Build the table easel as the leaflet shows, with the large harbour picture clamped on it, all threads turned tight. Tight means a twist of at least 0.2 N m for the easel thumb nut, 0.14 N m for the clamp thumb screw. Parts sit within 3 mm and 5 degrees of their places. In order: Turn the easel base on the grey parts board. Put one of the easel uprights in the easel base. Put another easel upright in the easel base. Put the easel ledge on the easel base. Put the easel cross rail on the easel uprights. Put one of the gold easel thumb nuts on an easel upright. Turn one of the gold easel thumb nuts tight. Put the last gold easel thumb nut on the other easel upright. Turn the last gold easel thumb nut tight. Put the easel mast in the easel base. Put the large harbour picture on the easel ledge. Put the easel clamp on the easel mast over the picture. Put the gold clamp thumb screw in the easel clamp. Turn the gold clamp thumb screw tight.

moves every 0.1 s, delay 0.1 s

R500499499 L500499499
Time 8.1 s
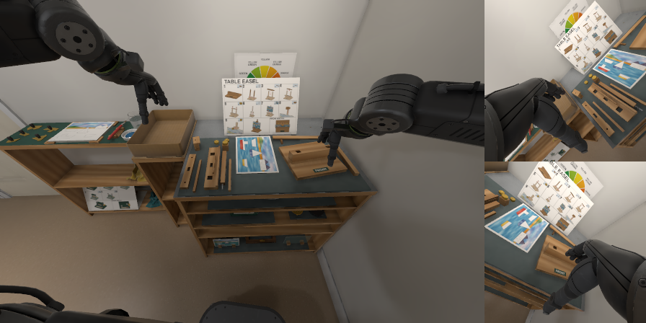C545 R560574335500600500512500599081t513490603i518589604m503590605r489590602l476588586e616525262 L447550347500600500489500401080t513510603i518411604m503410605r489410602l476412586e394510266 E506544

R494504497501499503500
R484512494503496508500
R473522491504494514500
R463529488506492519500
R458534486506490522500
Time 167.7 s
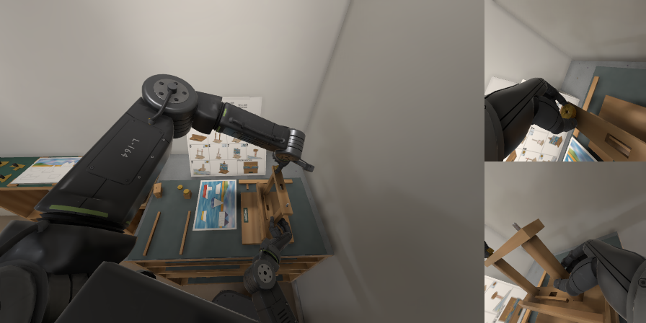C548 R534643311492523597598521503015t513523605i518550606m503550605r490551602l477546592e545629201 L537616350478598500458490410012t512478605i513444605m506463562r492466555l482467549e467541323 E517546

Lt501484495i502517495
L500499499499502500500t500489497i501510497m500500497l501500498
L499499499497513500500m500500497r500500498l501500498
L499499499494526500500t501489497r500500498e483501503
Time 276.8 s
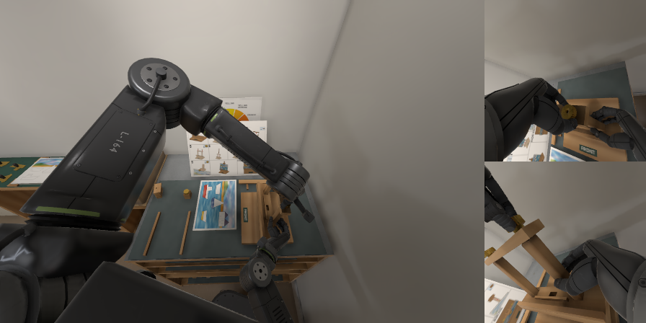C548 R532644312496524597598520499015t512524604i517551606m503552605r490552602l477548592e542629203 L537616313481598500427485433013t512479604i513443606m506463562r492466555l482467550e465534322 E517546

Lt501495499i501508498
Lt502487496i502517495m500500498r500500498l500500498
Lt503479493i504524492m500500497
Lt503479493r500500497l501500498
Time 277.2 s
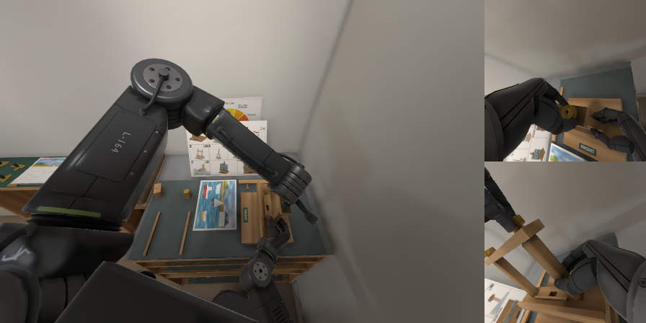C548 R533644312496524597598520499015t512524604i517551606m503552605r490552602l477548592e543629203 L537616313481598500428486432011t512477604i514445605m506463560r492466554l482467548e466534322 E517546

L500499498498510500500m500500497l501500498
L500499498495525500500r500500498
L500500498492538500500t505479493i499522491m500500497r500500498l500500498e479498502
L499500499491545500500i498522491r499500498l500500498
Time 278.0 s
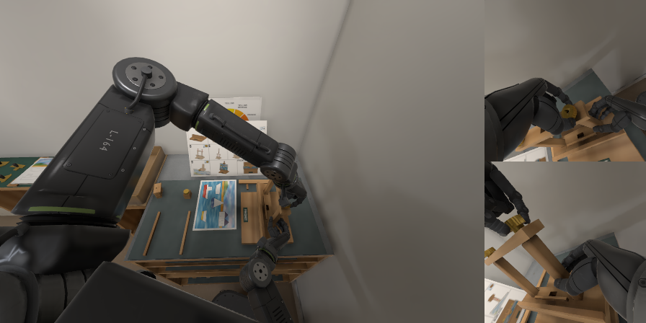C548 R532644312496524597598520499015t512524604i517551606m503552605r490552602l477548592e542629203 L537616313479598500402479497010t513477604i518446606m506463554r492466549l482467544e457536323 E517546

L499499499490549499500m500499498r500499499
L499499498490550499500i495524489r500499499l500499499
L499499497489550499500t508479492
L499499498489549499500e519535501
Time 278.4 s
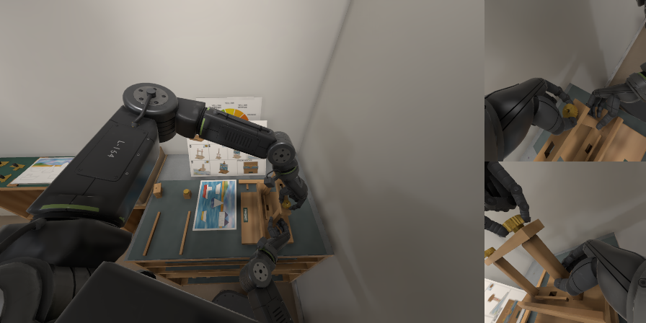C548 R532643312496524597598520499015t512524604i517551606m503552605r490552602l477548592e542629202 L537616313480598500414482548011t515477604i516445606m506462552r492465548l482465543e457548325 E517546

L499499498491542499500i501522491r500499499
L499499498493531499500t503481493i503519493
L498499498496518500500t499492498i501509498
L498499498499508500500t497501500i501500500r500501501
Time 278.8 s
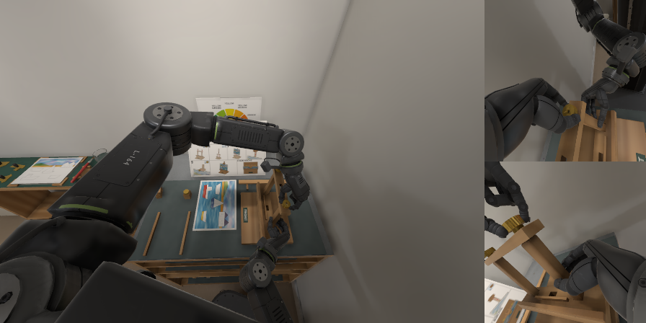C548 R532644311496524597598520499015t512524604i517551606m503552605r490552602l477548592e542629202 L537617313481598499438489578010t521476604i513445605m506462552r492464547l482465542e462556325 E517546

L498499499503489501500t497502500i501499500
L498499499508466501500t498502500i501499500e480478501
Re499501501 L499499500512447501500t499502500i500499500
L499499499513436500500t500504500i500497499e480449497
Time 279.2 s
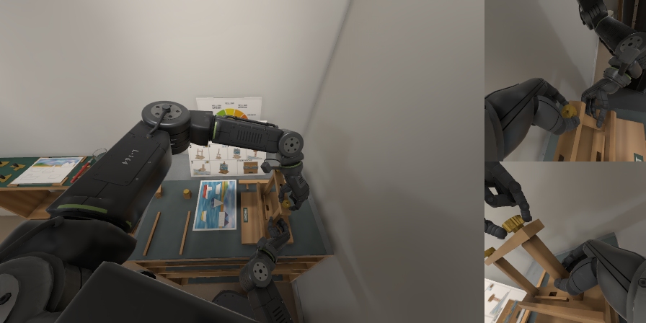C548 R533643312496524597598520499015t513524604i517551606m503552605r490552602l477548592e542629202 L537616313479598501422483560014t518479604i513442606m506462552r492465548l482465542e459550325 E517546

L499498499513433499500t498505500i500494499m500501504r500501502l501502502
L499499497513434498500t496504500i500494499m500502506r500501505l500502504e503452491
L499498497513434498500i500497500m500501507l500501503
Rt502522492r500498499 L500498497514434498500t497501501m500500505l500500505
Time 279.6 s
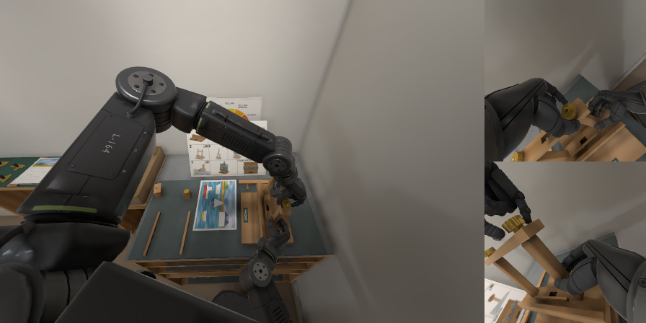C548 R533644312496524597598520499015t512524604i517551606m503552605r490552602l477548592e543629203 L537617313478598500403478492021t515484604i513436605m506464558r492466552l482467546e458535323 E517546

L501498499513439497500t498495501i500503501m500500504r500500504l500500504e522497497
L502498499512450497500t498495500i499504500e521510500
L502498500508466498500t499494500i499504500
L501498500505480499500t500495500i500505500e508512502
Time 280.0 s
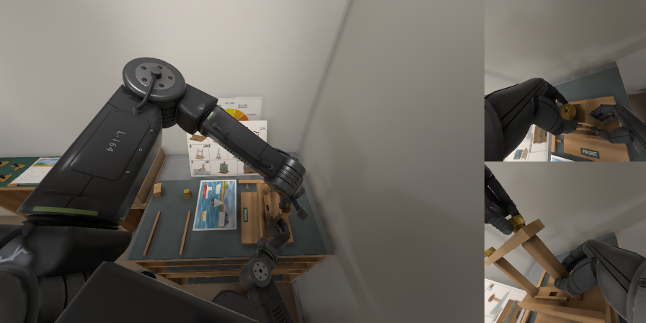C548 R533644312496524597598520499015t512524604i517551606m503552605r490552602l477548592e542629203 L537616313480598499423484438015t512479604i512440605m506464562r492466555l482467550e464535322 E517546

Lt500496500i500505500
Lt500501500i500505500
Lt500496499
Lt502487496i502511497m500500499r500500498l501500499
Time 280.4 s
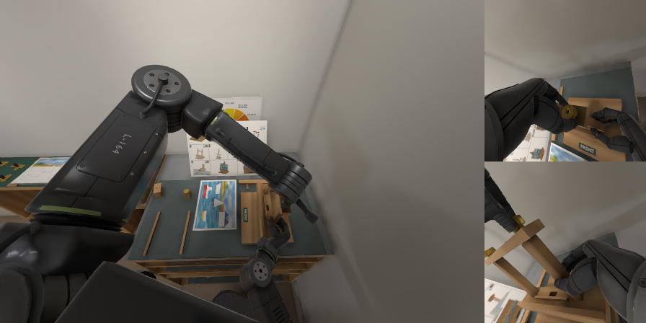C548 R533644312496524597598520499015t512524604i517551606m503552605r490552602l477548592e542629203 L537616313481598500429486431011t512478605i512444606m506464562r492466555l482467549e465537323 E517546

Lt502478493i503518494m500500497l501500498
L499500498499508500500t503476492i504521492r500500497
L500500498496522500500i503521492m500500497l500500498
L500500498493536500500t502480494i502518494m500500497r500500498l500500498
L499499499491544500500t501488497i501512497r500500498
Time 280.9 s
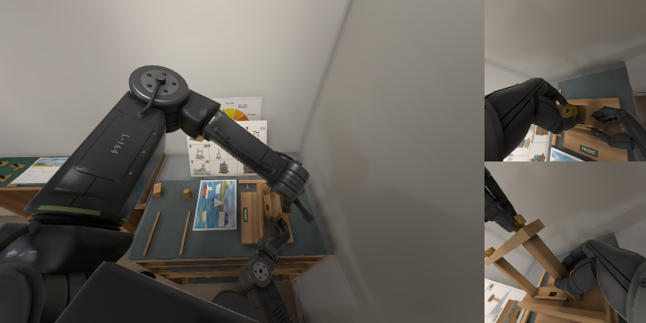C548 R533644312496524597598520499015t512524604i517551606m503552605r490552602l477548592e542629203 L537616313480598500418483445009t513476604i512444605m506464558r492466552l482467547e462537323 E517546

L499499499490548500500t501490497i502510497m500500497r500500498l500500498e479500502
L499499499490548499500t501488496i502513496r500500498
L500499499490549499500t501485496i503516495m500500497r499500498l500499498
L501499499490549498500t501484495i503518494r499500498
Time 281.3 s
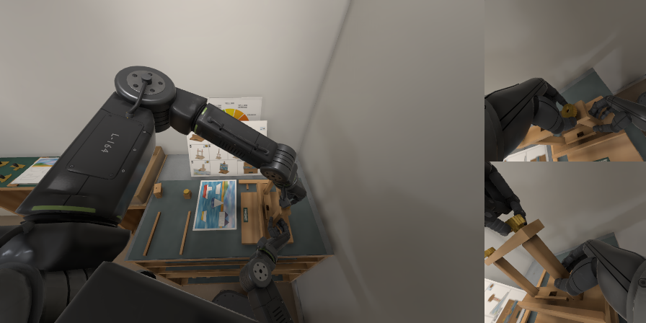C548 R533644312496524597598520499015t512524604i517551606m503552605r490553602l477548592e543629202 L537617313479598500402479494010t513476604i512443605m506464555r492466550l482467545e456539324 E517546

L500499499490549498500t501482494i503520493m500499498r500499498
L500500499490549498500t502479493i504522492l500499499
L500500499490549499500t502478492i504522492r500499499
L500499498490550499500l500499499
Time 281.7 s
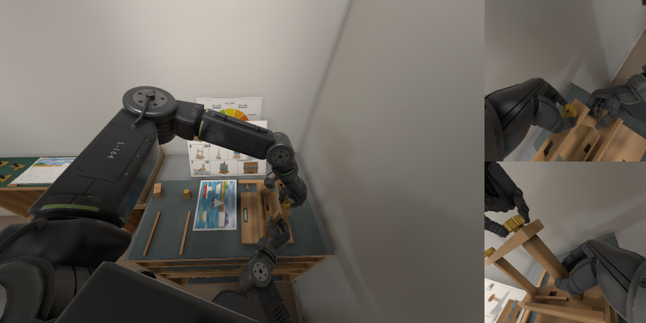C548 R533644311496524597598520499015t512524604i517551606m503552605r490553602l477548592e543629202 L537617313480598500413482545009t512475604i513444605m506463553r492465548l482465543e456550325 E517546

L499499498491544499500r500499499e522524499
L499499498493534499500
Ri500486494r500499500 L499499498496521500500t501489497i501512497
L499499498498511500500t501500500i500501500r500501501
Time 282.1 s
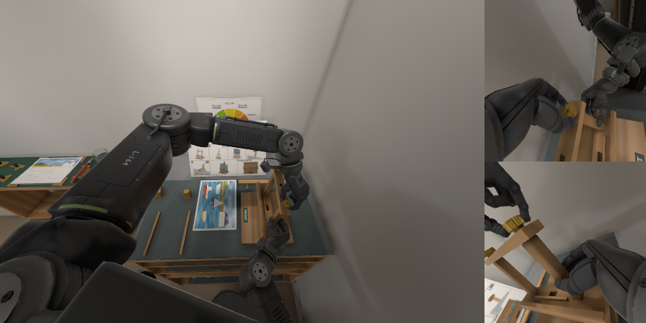C548 R532644311496524597598520499015t512524604i518551606m503552605r490553602l477548592e542629202 L537617313481598500438488577010t512476604i513443605m506463553r492465547l482465543e461556325 E517546

L499499499502493500500t501501500i501499500
L499500499507470500500t500501500i501499500
L499500499511450501500t500501500i501498500e475469501
L499499499513437500500t500502500i500498500
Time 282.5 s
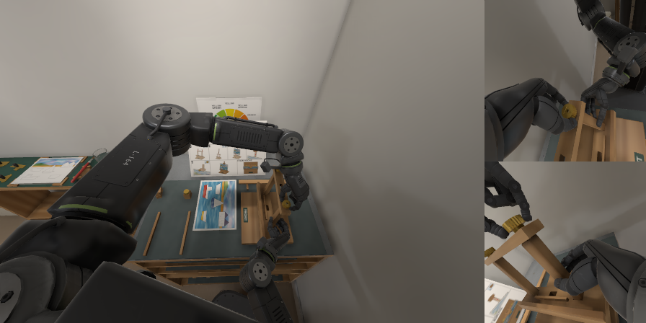C548 R532644312496524597598520499015t512524604i519551605m503552605r490553602l477548592e542629202 L537617313479598501424483562013t512478604i513441606m506463553r492466548l482465543e458553325 E517546

L500498498513433499500t501506500i500495500m500501504r500500502l500500502
L500498497513433498500m500501506r500502503l500502504e500452493
L500498497513433498500t500504500i499498500m500501506r500501505l500501503e509469494
L500498497513432498500t500502500m499500505r500500503l501502504
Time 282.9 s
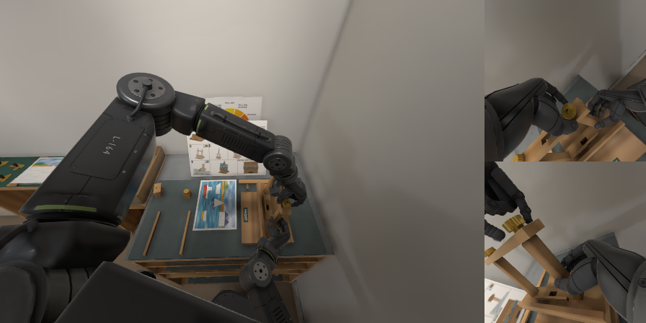C548 R533644312496524597598520499015t512524604i519551605m503552605r490553602l477548592e542629203 L537617313478598500403478494020t513483604i513436606m506464558r492467551l482466546e457538324 E517546

L501498499513436497500t500494500i500506500m499500504r500499504l501501504
L502497500512448497500t500494500
L502498500509464498500i500506500
L502498500505479499500t500496500i500502500
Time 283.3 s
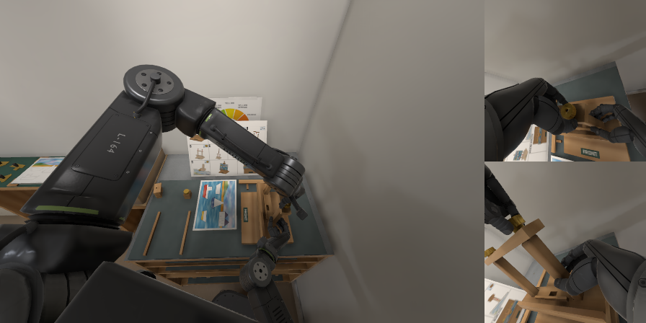C548 R533644312496524597598520499015t512524604i519551605m503552605r490553602l477548592e542629203 L537616313480598499423484439013t513478605i513441606m505464562r492466555l482467550e463537323 E517546

Lt500501500i500502500
Lt501493498i501509498
Lt501487496i501514496m500500498r500500497l500500498
Lm500500497
